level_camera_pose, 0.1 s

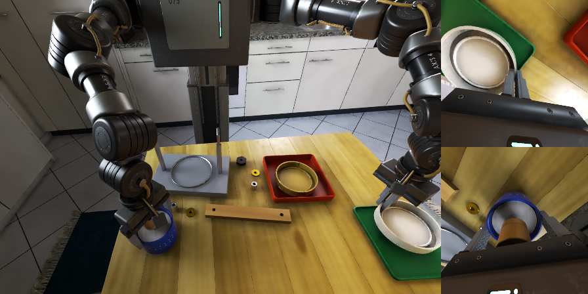R -190 495 252, 0 100 0, -52 0 -86, 99. L 445 502 313, 0 100 0, -40 0 92, 4. Base. Camera 1324, -2 66 75, 100 3 0
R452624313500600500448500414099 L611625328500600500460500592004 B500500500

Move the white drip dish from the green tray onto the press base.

R452624313501600500448500414088 L601618331500600500463500593000
